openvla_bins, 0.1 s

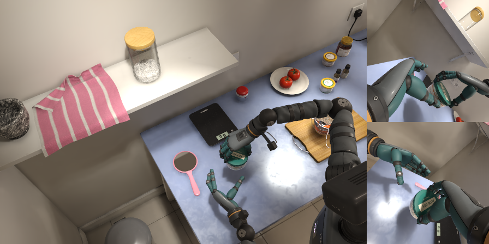R 213 133 1303, 8 59 81, -97 22 -7, 84, tips 15 0 126, 23 98 126, 4 99 125, -13 95 121, -28 94 107. L 164 204 1258, 26 -79 55, 96 17 -21, 96, tips 15 12 123, 21 -106 124, 4 -106 125, -13 -107 122, -28 -104 102. Camera 1351, -7 -59 -81

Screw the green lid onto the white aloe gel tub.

123 125 122 128 127 126 184 128 128 128 128 128 128 128 128 128 128 128 128 128 128 128 128 128 128 128 128 128 255 128 128 128 128 128 128 128 128 128 128 128 128 128 128 128
